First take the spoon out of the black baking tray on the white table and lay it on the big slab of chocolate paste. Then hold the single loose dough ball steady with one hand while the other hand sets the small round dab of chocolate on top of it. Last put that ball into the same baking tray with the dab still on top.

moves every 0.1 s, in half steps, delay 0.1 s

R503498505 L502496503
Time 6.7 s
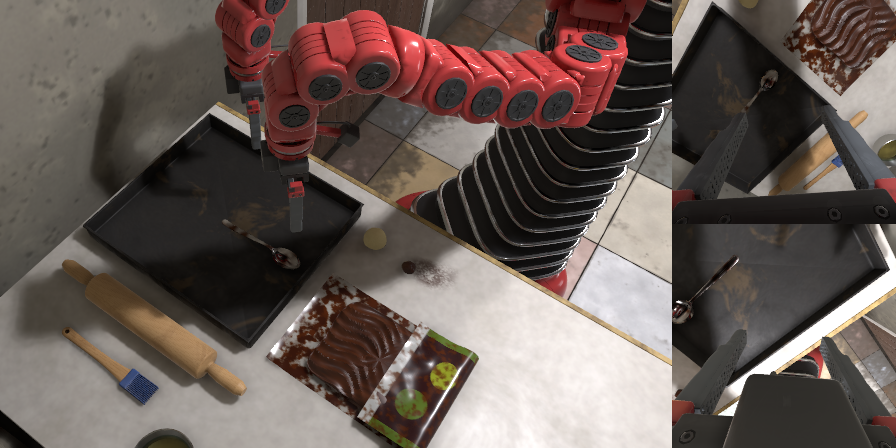C557 R469729455500600500483500599080e506654488 L489708396500600500517500402080e537646406

R505498504
L496496505501502502500
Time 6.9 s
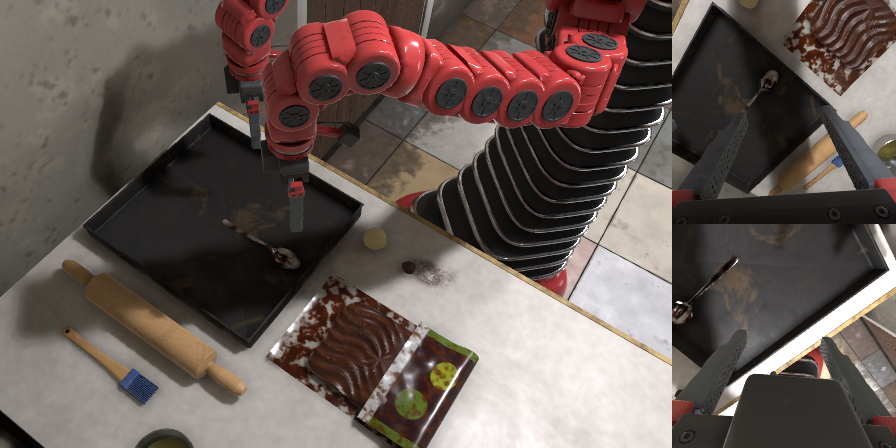C557 R469730455500600500483500599080e506654488 L489708396500600500517500402080e536646406

L490496506502504503500
L480496509504506507500
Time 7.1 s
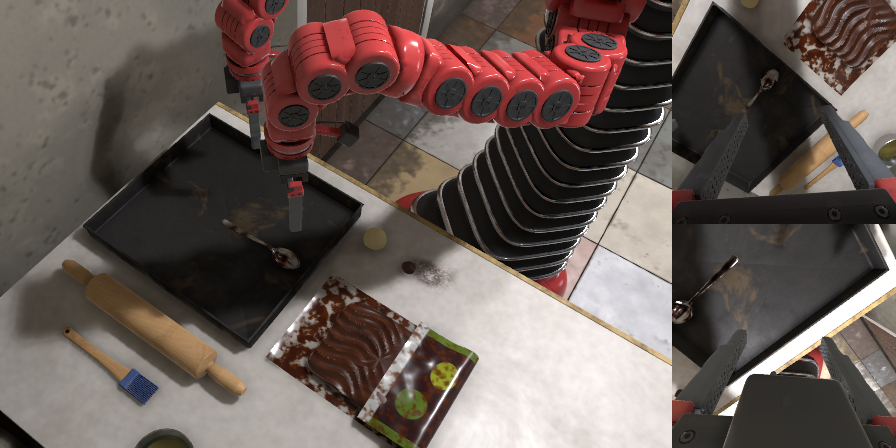C557 R469729455500600500483500599080e506654488 L488708397499600501516501401080e536646406

L471494514508508509500
Re500506500 L462496517510510513500e477514497
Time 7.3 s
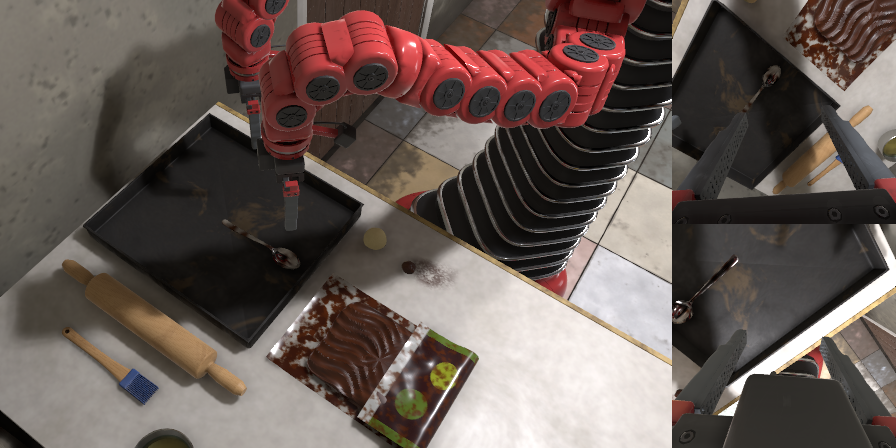C557 R469729455500600500483500599080e506654488 L485708397497600503514503401080e535646405

Re500506500 L455498521512512514500e473520497
L451502523512514514500e468528497
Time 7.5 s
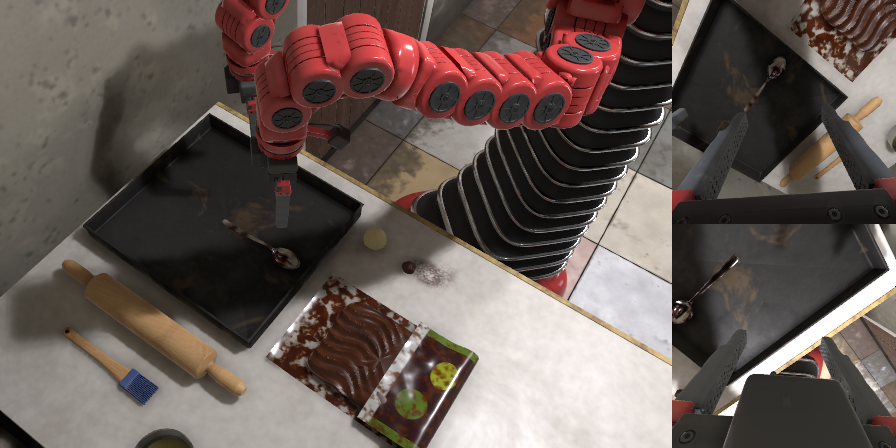C557 R469729455500600500483500598080e506654488 L481708399493600507511507401080e533648405

L448508525513516515500e465534499
Re500506496 L446518526513516515500e466538501
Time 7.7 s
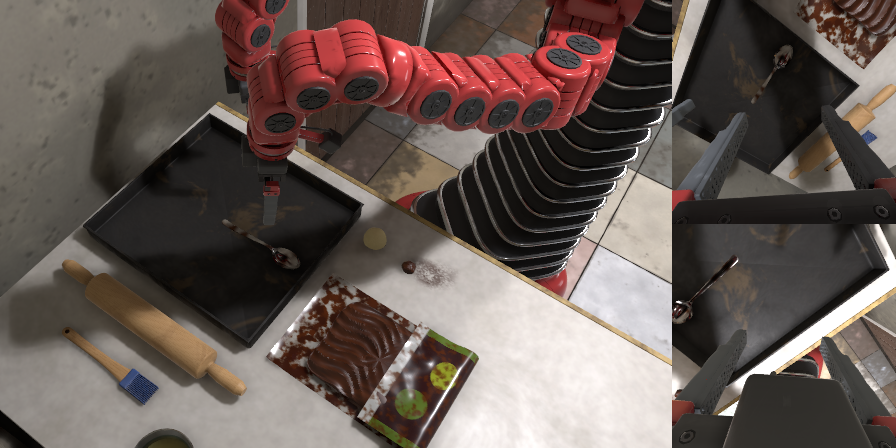C557 R469729455500600500483500599080e506654488 L476708401490599511505512401080e530650405

Re502506499 L446530526513516515500e464548502
L450542529513516515500
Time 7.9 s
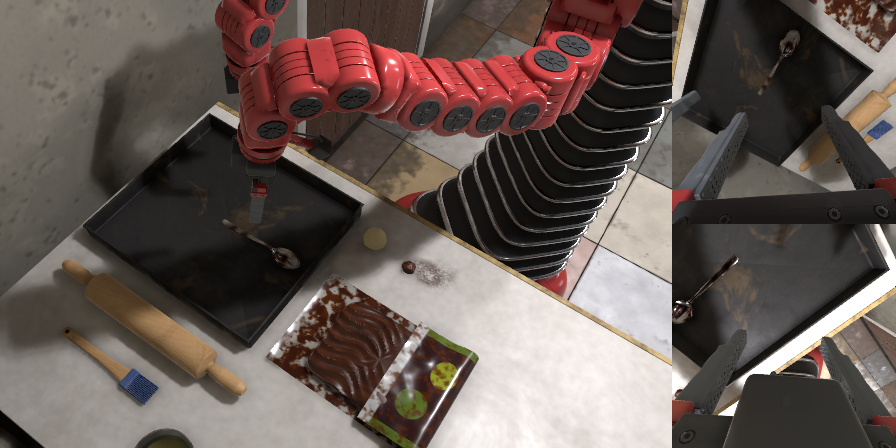C557 R469730455500600500483500599080e506654488 L472711403486598517500517401080e528654405

Re499504498 L454552529512518514500e463566512
L461566529509518511500e463576516
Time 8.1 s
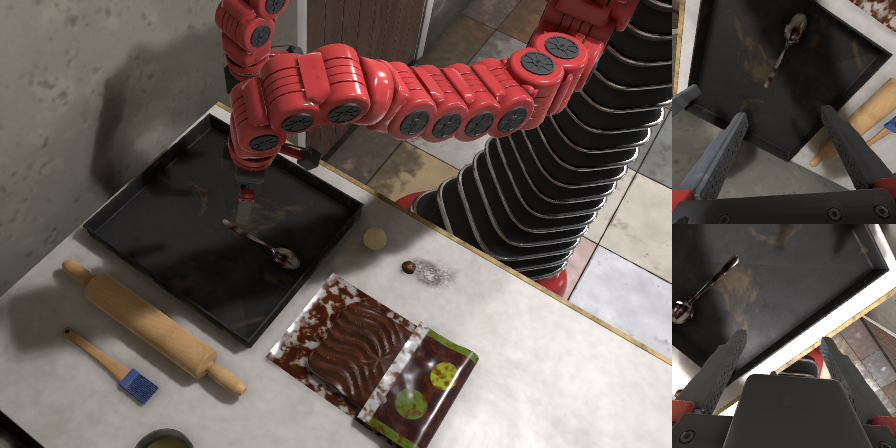C557 R469729455500600500483500599080e506654488 L467715405483596521494521402080e525659405

L471584530507518508500e462590526
L482596529503518505500e471588530
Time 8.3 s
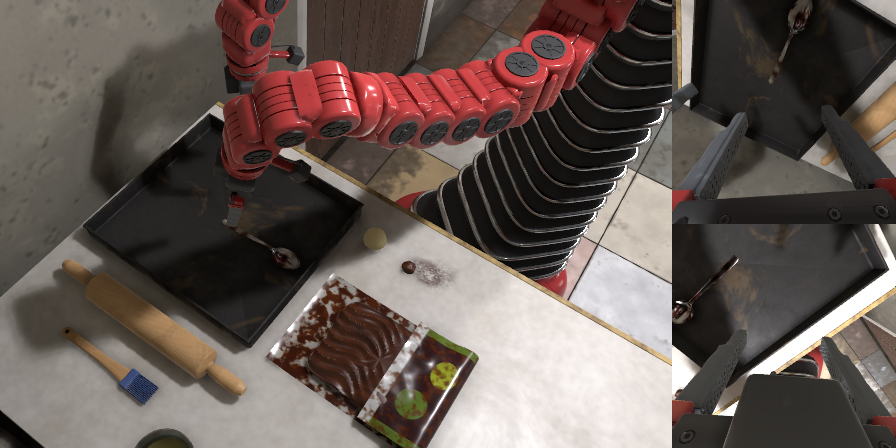C557 R469729455500600500483500599080e506654488 L464722407482595525488523403080e522666407

L495604528499520503500e478592538
L505598525496520500500e484578537
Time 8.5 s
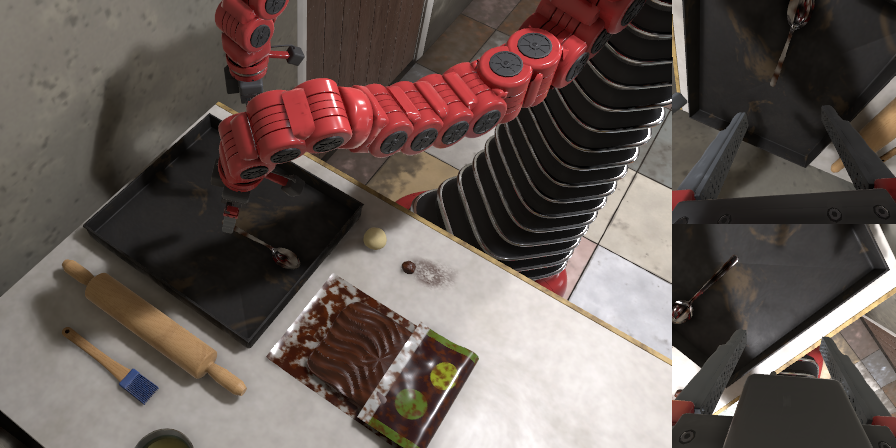C557 R469730455500600500483500599080e506654488 L463731410483595527482524405080e520674410

L512592525495520499500e490568538
L516578523495520499500e495554535
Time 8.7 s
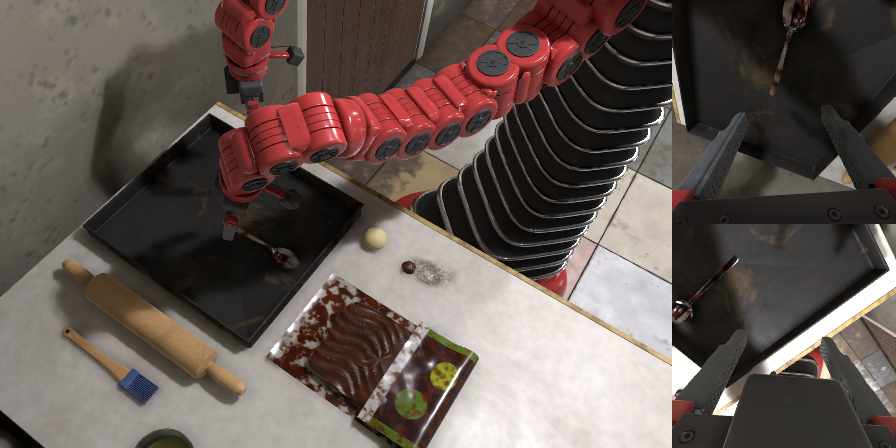C557 R469729455500600500483500599080e506654488 L464742412485595527475523406080e519681413

R505498504 L520566523496520500500e498548533
L523554519494518501500e502538536
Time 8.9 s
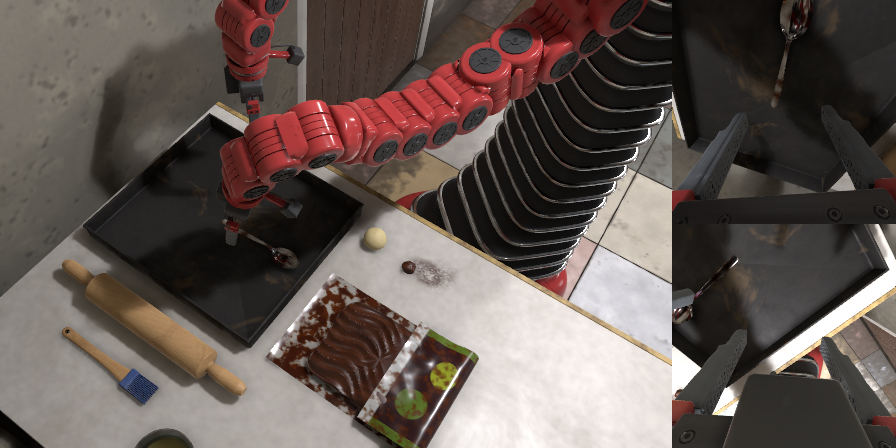C557 R469729455500600500483500599080e506654488 L465746414487595527470522407080e519686416

L524546514491518501500e504530535
L527540510488518500500e507524535
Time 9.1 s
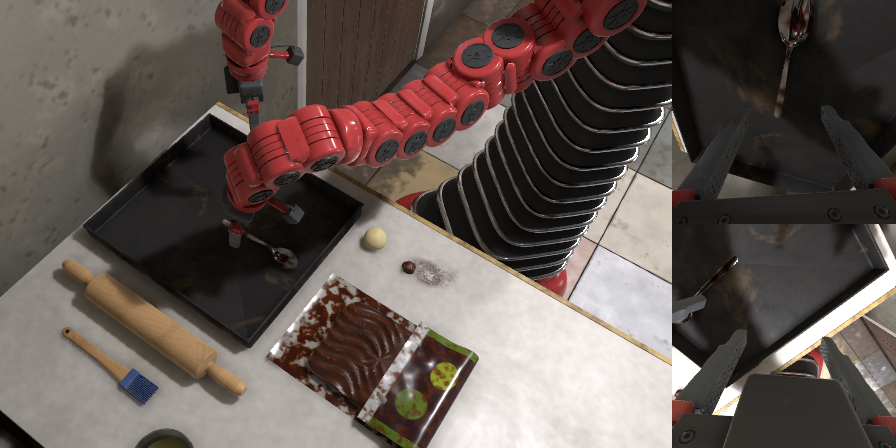C557 R469730455500600500483500599080e506654488 L467751415488596526465520409080e520689419

L525530504487518501500e509518532
L524518502486520504500e511512531
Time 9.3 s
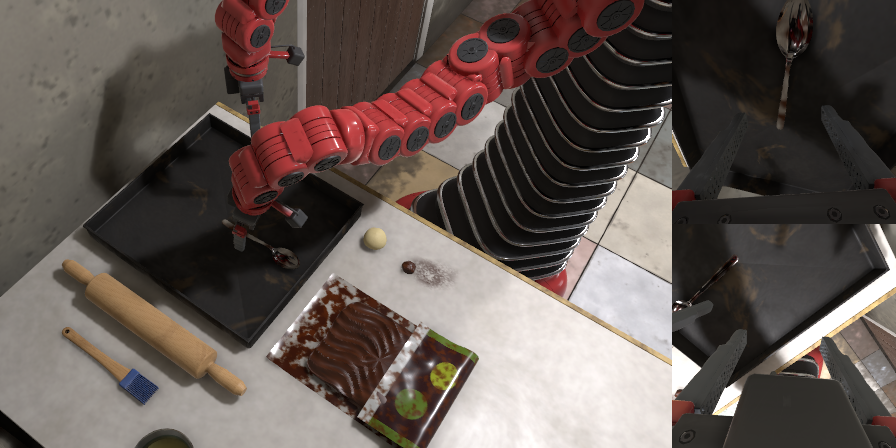C557 R469730455500600500483500599080e506654488 L469754415489597523460517410080e521691421

L522512499485518502500e511506531
L521506497485518502500e509502527
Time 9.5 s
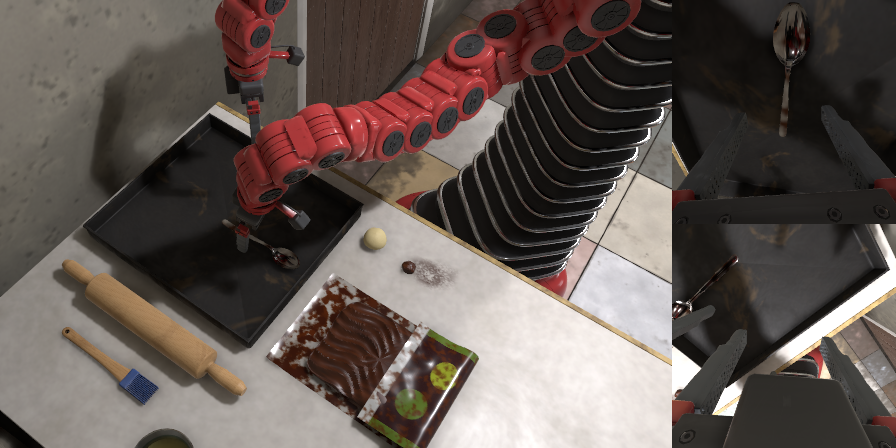C557 R469730455500600500483500599080e506655488 L471756415489597520454513412080e523692424

L519500496485516502500e506498527
L518494495488516503500e507494521
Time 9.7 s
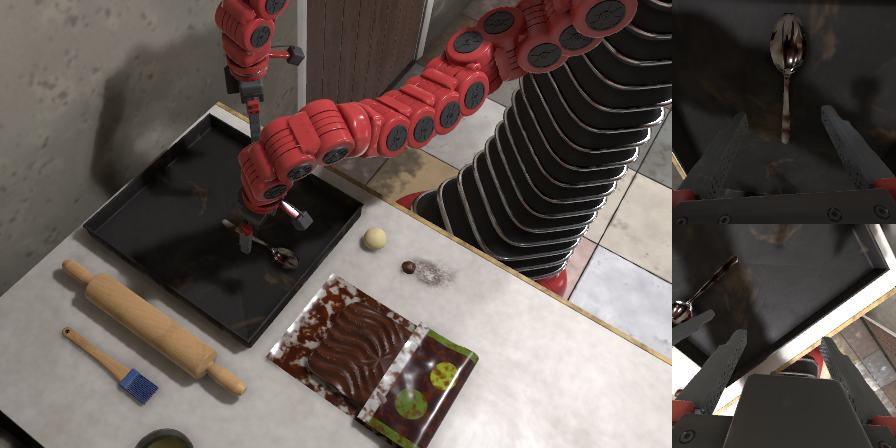C557 R469730455500600500483500599080e506654488 L473756414489598515449507415080e524693426

L515490494488514503500e508494518
L511488496489512502500e503492517
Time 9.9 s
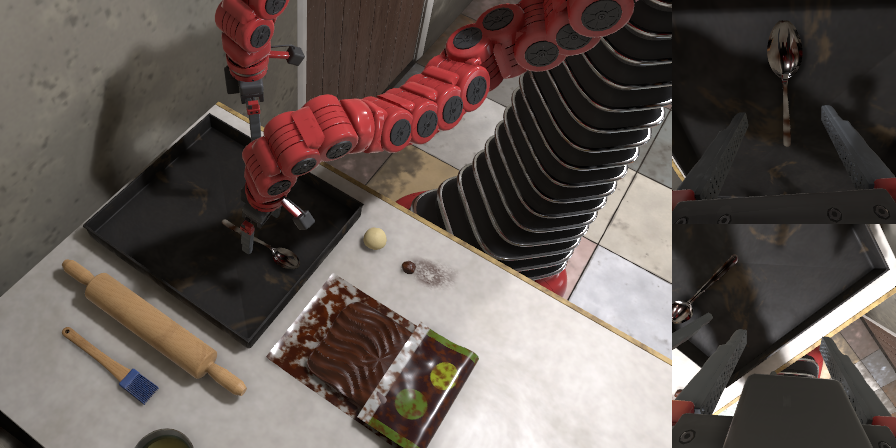C557 R469730455500600500483500599080e506655488 L474756414489599513446505416080e525692427

L510490497491508501500e503496512
L509492499493506500500e502498511
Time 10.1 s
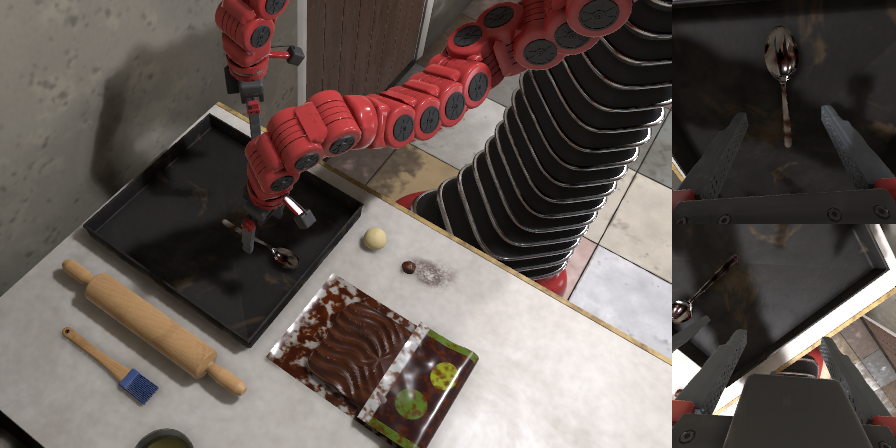C557 R469730455500600500483500599080e506655488 L474755413489599510443502418080e526691428

L507494500496504500500e502498508
hold
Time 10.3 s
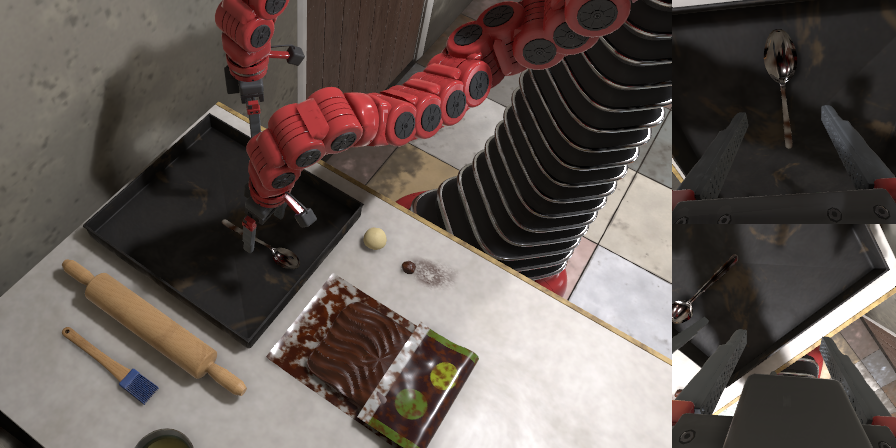C557 R469730455500600500483500599080e506655488 L475754413489599509442501419080e527691429

hold
L503496501
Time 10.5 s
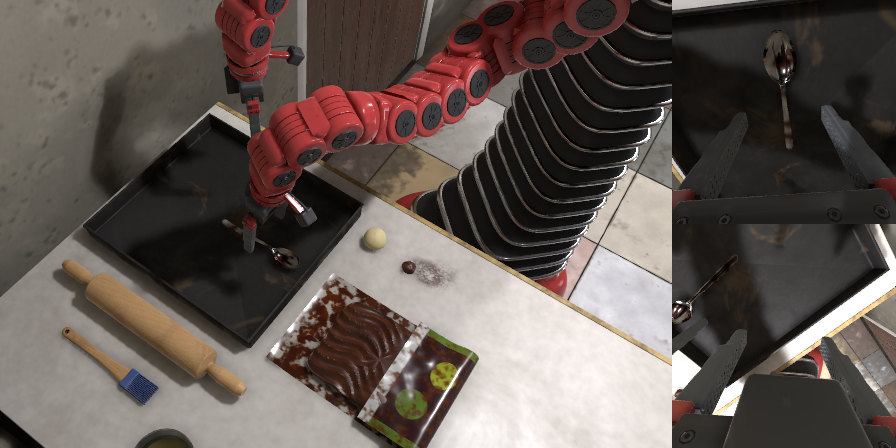C557 R469730455500600500483500599080e506655488 L475754413489599509442500419080e527691429

hold
hold
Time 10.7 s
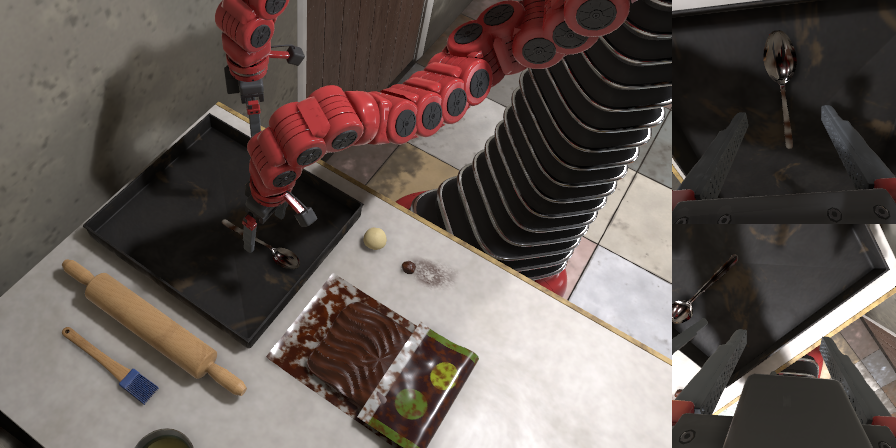C557 R469730455500600500483500599080e506655488 L475754413489599509442501419080e527691429

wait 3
L505496504
hold
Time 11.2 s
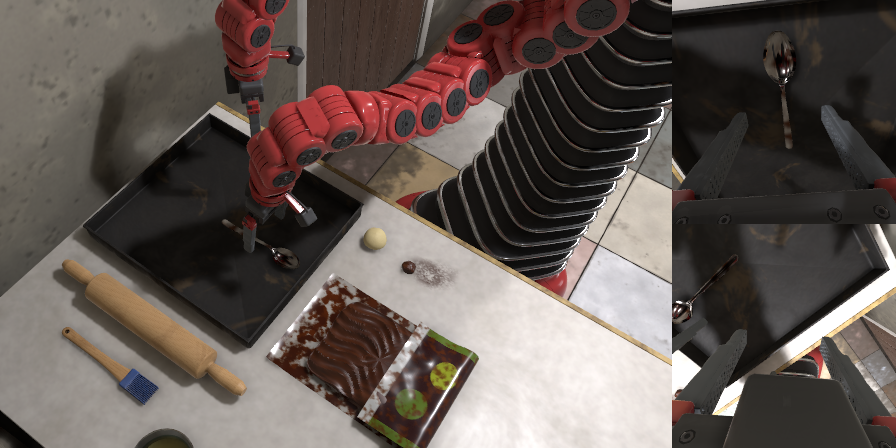C557 R469730455500600500483500599080e506655488 L475754413489599509442501419080e527691429

L505494504
hold
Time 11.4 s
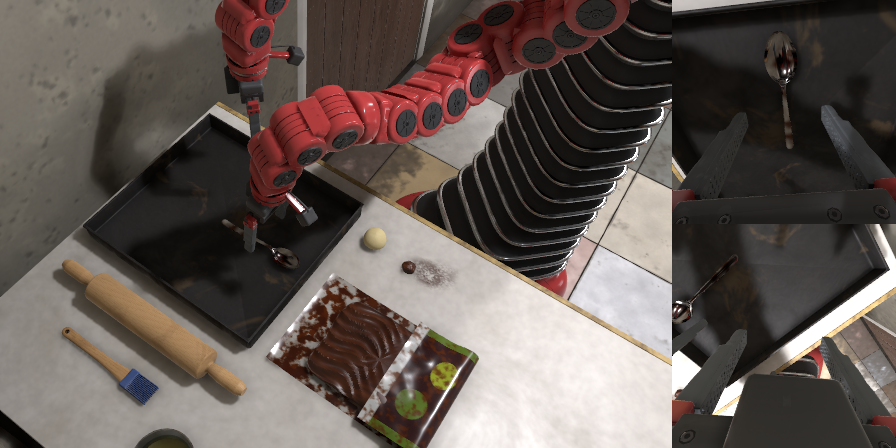C557 R469730455500600500483500599080e506655488 L475754413489599508442501419080e527691429

hold
L502498503
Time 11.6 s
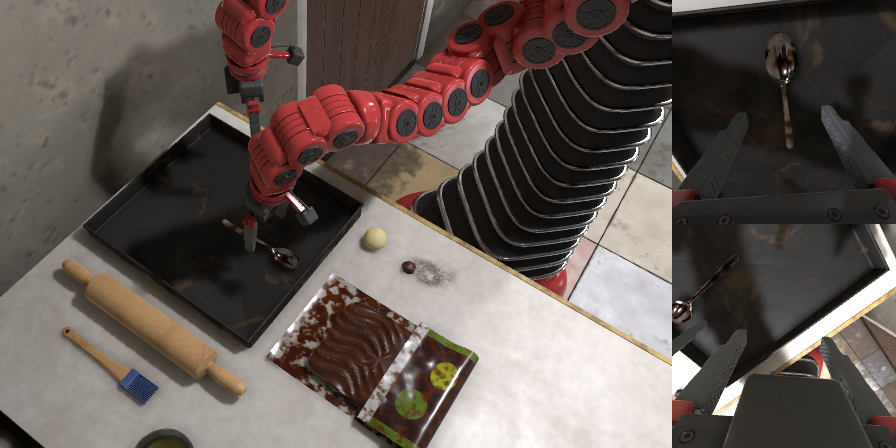C557 R469730455500600500483500599080e506655488 L475754413489599509442501419080e527691429

L502500503498502501460
L500516504498500501460
L497538506500500500460
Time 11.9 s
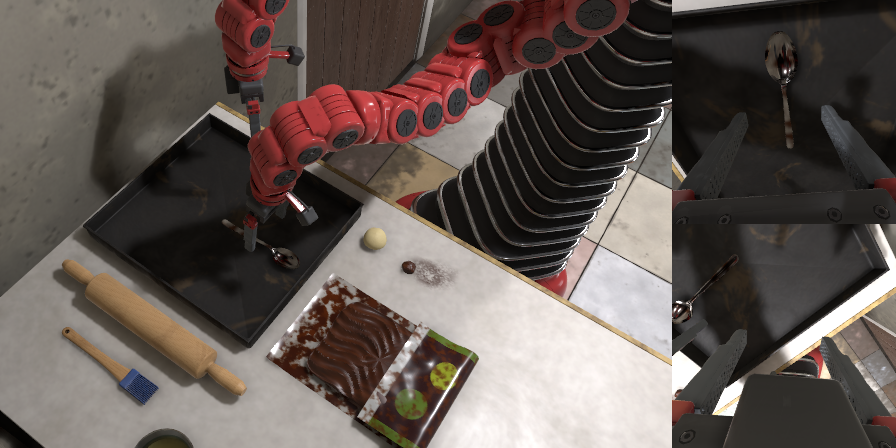C557 R469730455500600500483500599080e506655488 L475754413489599508441500419070e527692429

L493554508500500500467
L491560508
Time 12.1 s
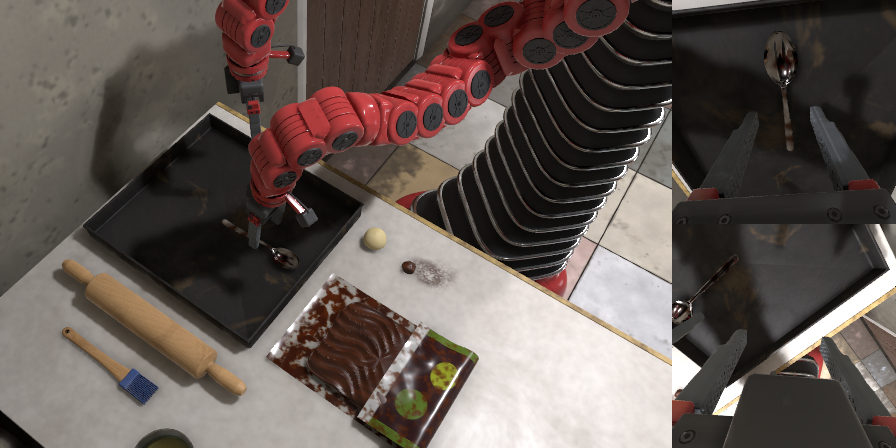C557 R469729455500600500483500598080e506655488 L475758414489599508442501419042e526694430

L492554507
L497546506
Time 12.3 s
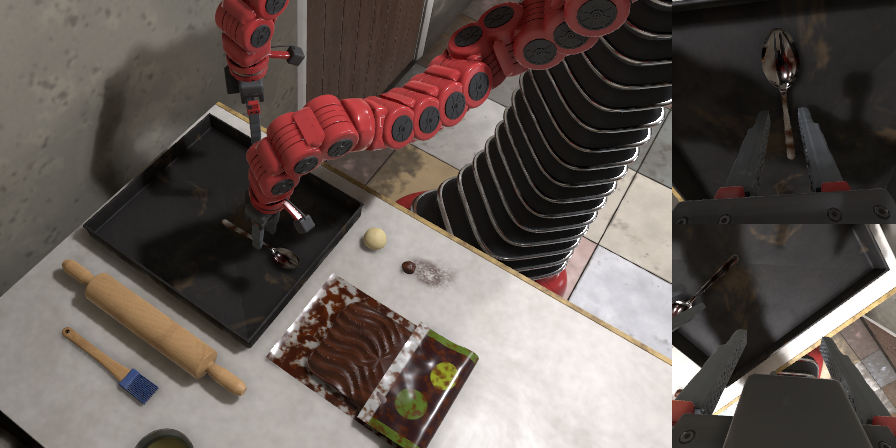C557 R469730455500600500483500599080e506655488 L474764414489599508441500419030e526697431

L500528504
L499512503
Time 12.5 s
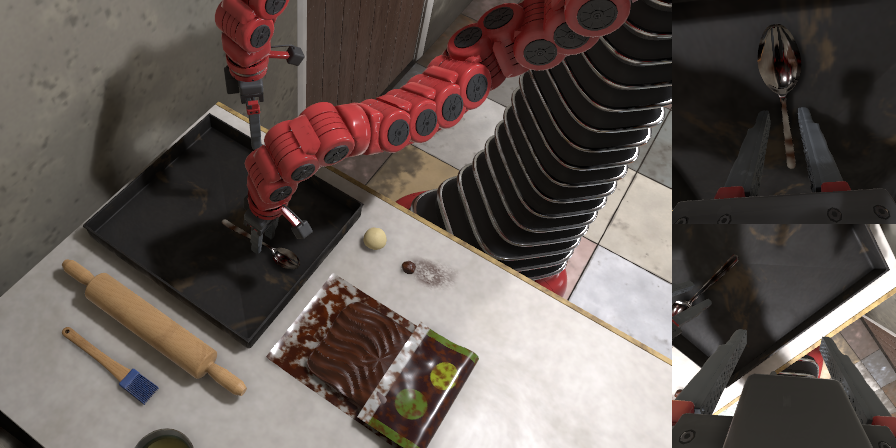C557 R469730455500600500483500599080e506654488 L473768415490599508441501419030e525699431

hold
L501496502500500500470
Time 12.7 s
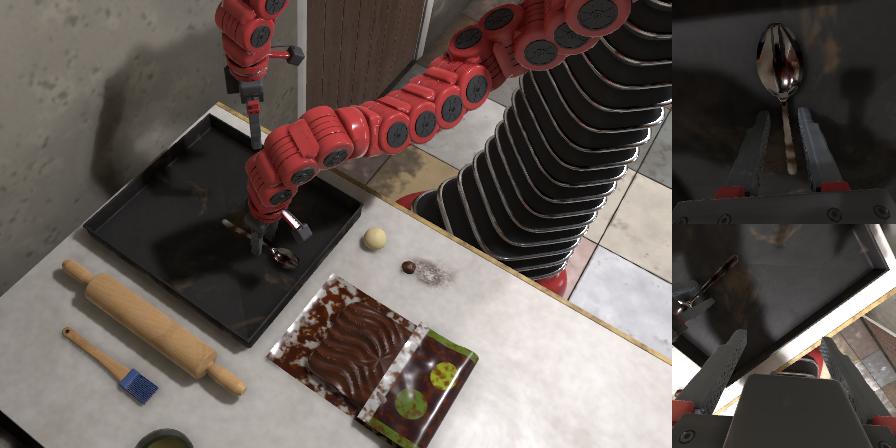C557 R469730455500600500483500599080e506655488 L473769415489599508441500419030e525699431

hold
hold
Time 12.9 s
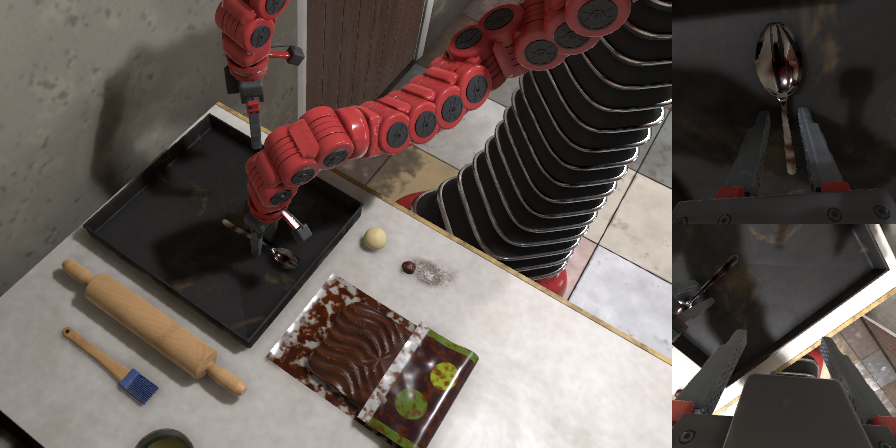C557 R469730455500600500483500599080e506655488 L473769415489599508441500419019e525699431

hold
hold
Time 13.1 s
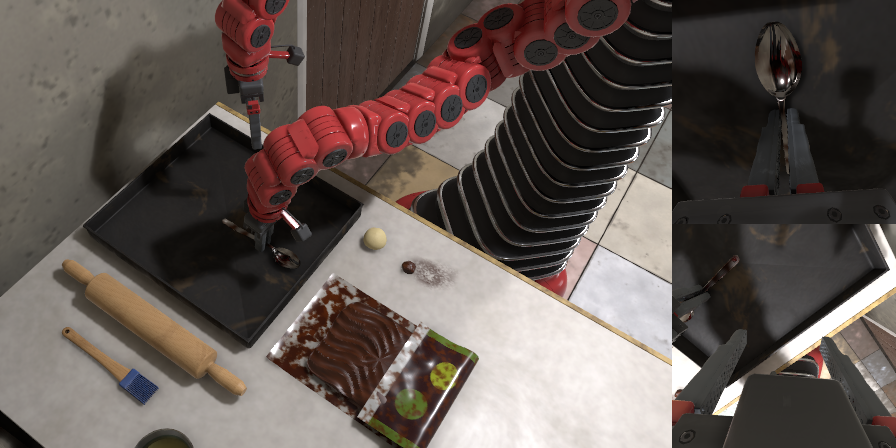C557 R469730455500600500483500599080e506655488 L473769415489599508441501419006e525699431

L501480502
L503458501e495470507
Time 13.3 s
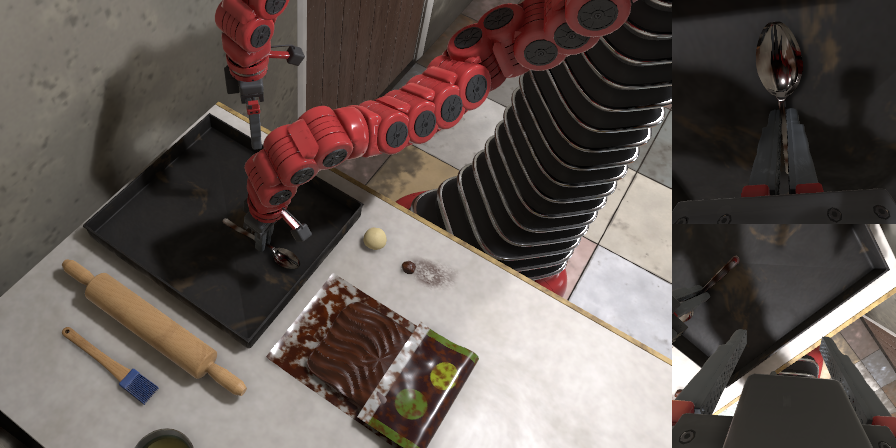C557 R469730455500600500483500599080e506655488 L473769415489599508441501419006e525699431

L508432493e499456503
L517416486e504448495
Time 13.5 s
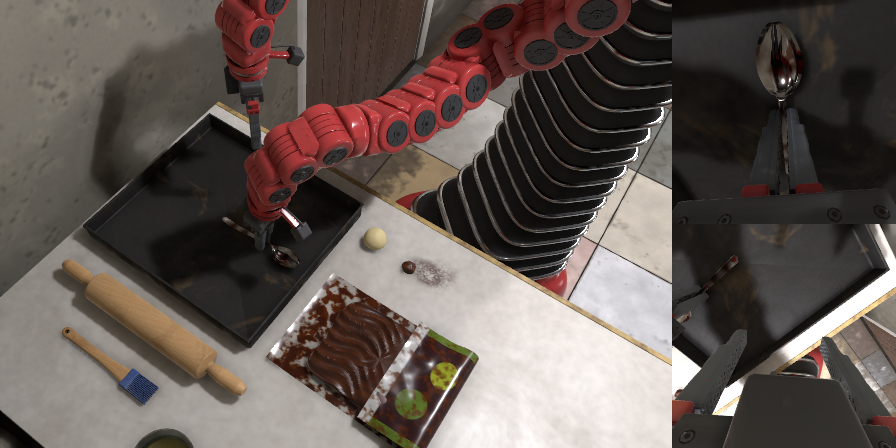C557 R469730455500600500483500599080e506655488 L473765414489599508441500419006e525695431

L525422479500500500500
L528442477
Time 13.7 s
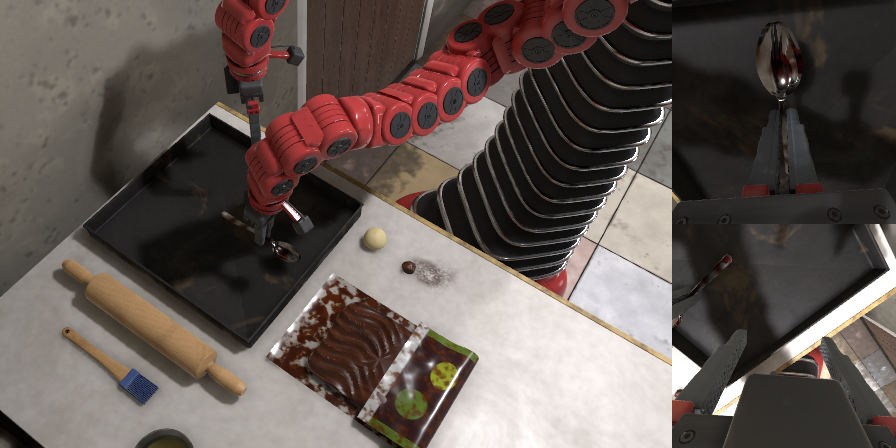C557 R469730455500600500483500599080e506655488 L474757413488599508441499419006e527691430

L522468485
hold
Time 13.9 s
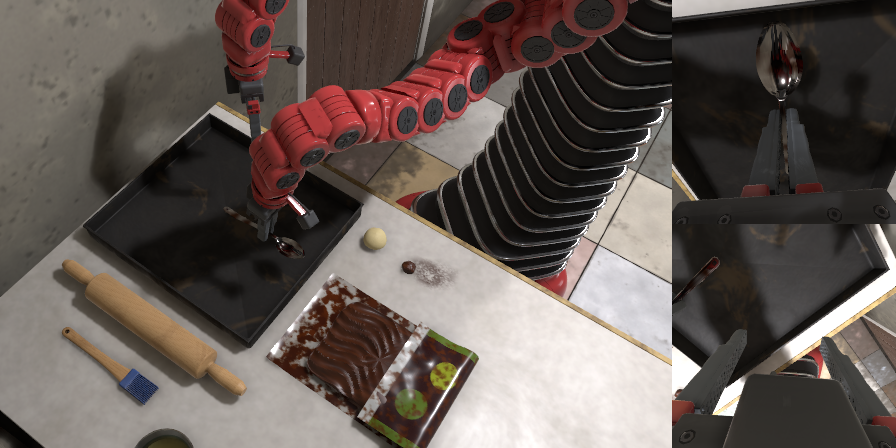C557 R469730455500600500483500598080e506655488 L476753410488599508441499419006e528689428

hold
hold
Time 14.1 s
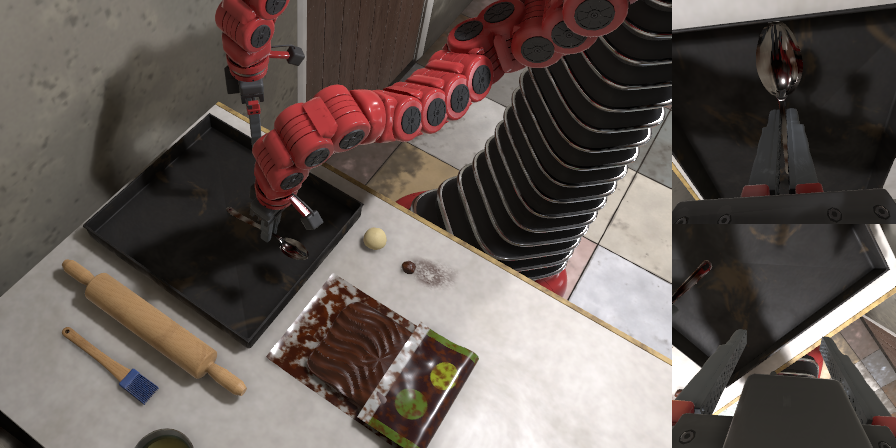C557 R469730455500600500483500599080e506655488 L477752410488599508441500419006e528689428

L510498494500506500500
L521498484500514500500
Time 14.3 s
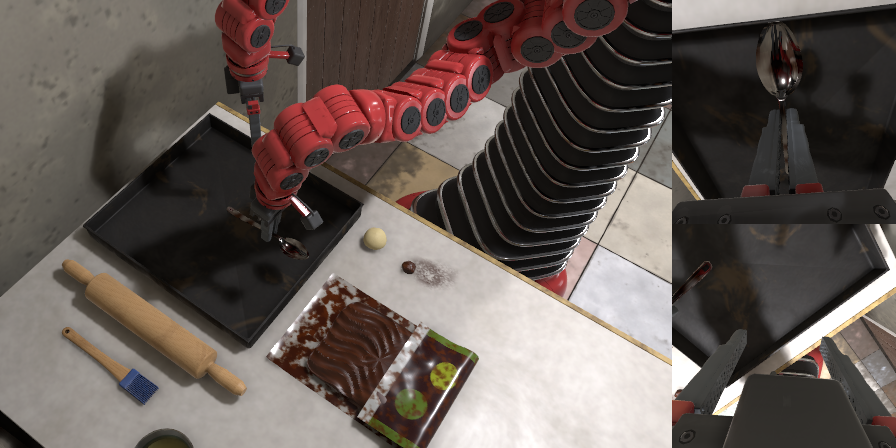C557 R469730455500600500483500599080e506655488 L477752410489599508441500419006e528689428

L532498468500526500500
L541498458500534500500
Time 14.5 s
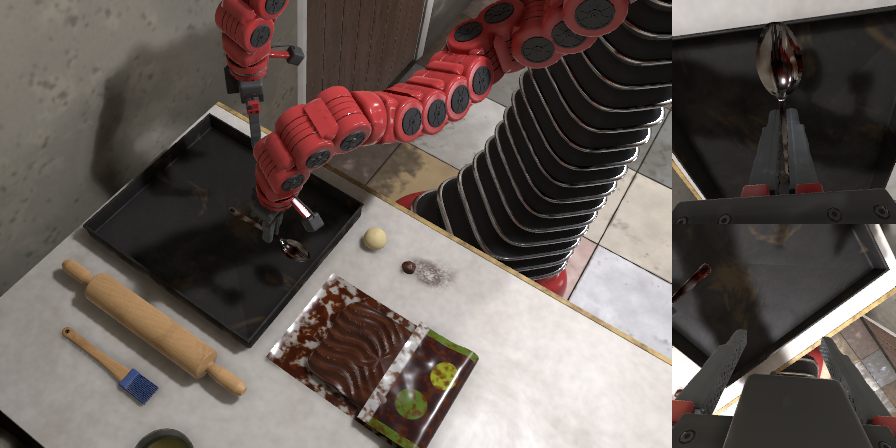C557 R469730455500600500483500599080e506655488 L479752408489599509437500422006e530689425

L546496448500540500500
L550496446500542500500
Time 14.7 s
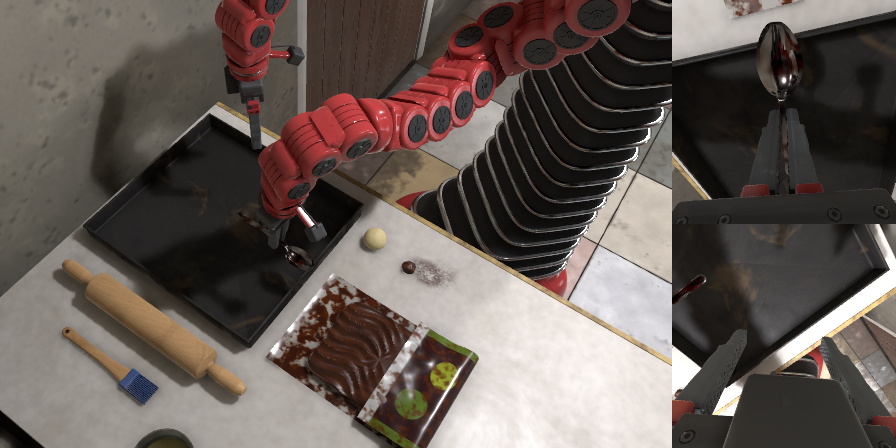C557 R469730455500600500483500599080e506655488 L482752404490599510429500429006e532690421

L552496447500544500500e517498458
L552498447500544500500e512490468
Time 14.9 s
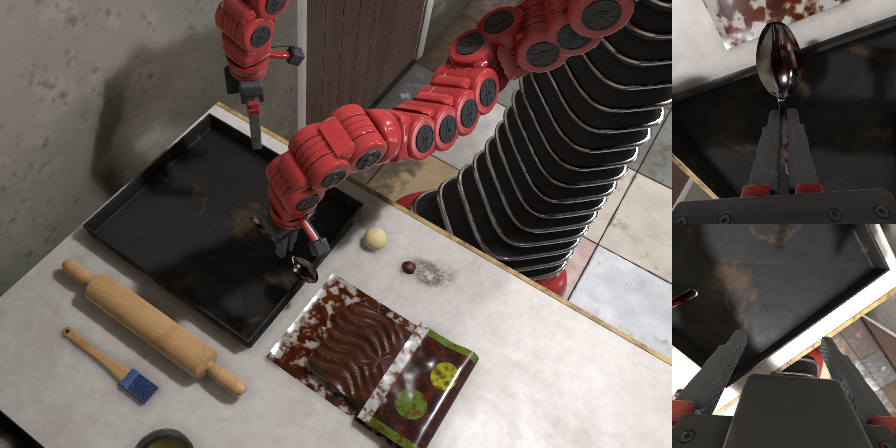C557 R469730455500600500483500599080e506655488 L487752399492599511420500439006e534691416

L551496448500544500500e506484474
L551496448500544500500e506484474
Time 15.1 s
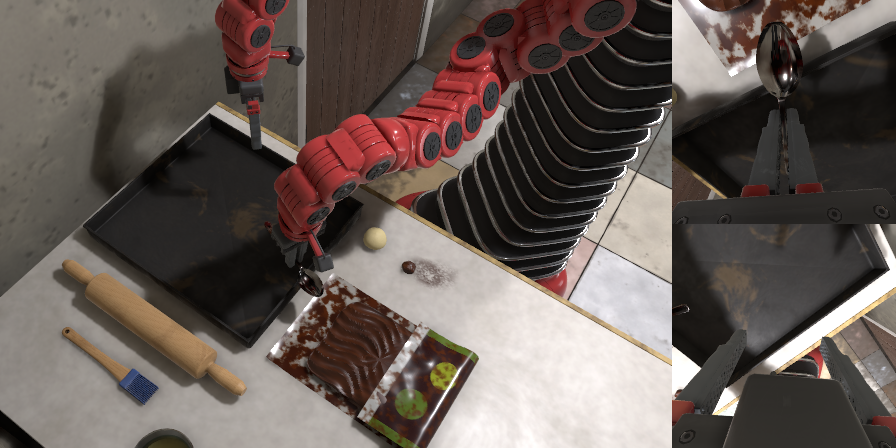C557 R469730455500600500483500599080e506654488 L491752394493599513413500451006e535689414

L551496448500544500500e504486470
L551496445498544501500e504486470
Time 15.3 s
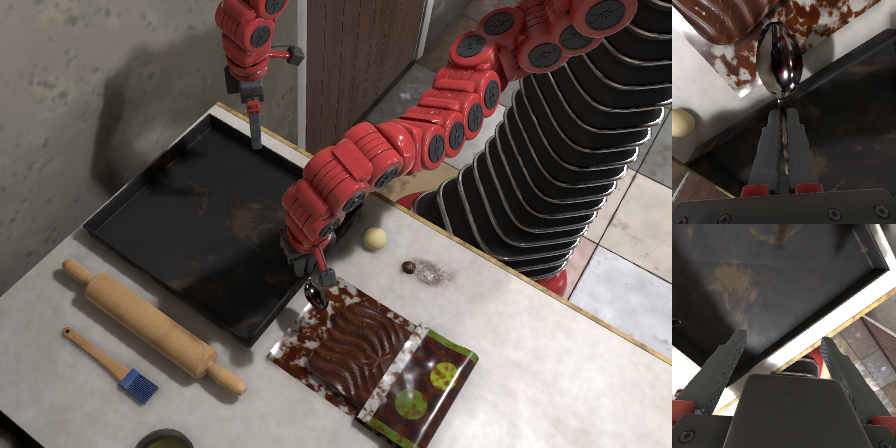C557 R469730455500600500483500599080e506655488 L495752389495599514407500463006e536688411

L551496445498544501500e503486468
L552496447498544501500e504488467
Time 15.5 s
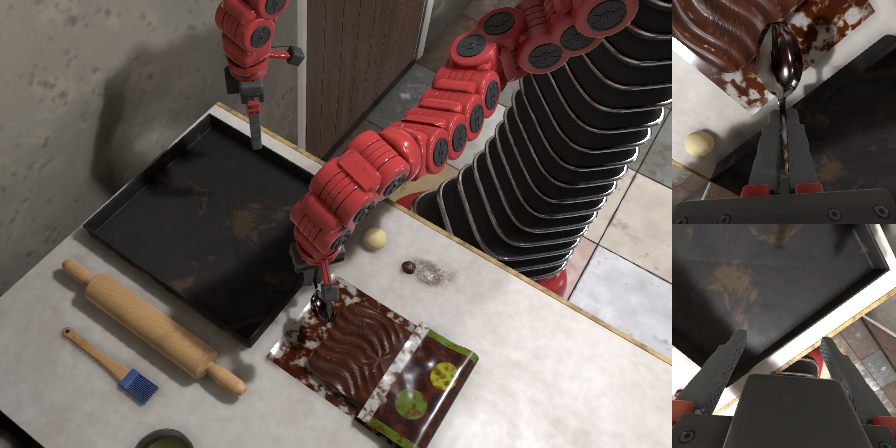C557 R469730455500600500483500598080e506655488 L500752384496599514403500476006e537686409

L552496447499544498500e505490465
L550496446499544498500e503486466
